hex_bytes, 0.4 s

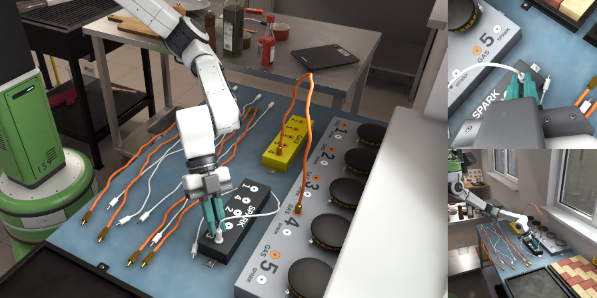R -10 656 576, 23 78 -58, -93 -1 -37, 11. Base. Camera 721, 0 61 79, 100 -1 0

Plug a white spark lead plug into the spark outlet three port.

79080E87F809808808FEE800800800
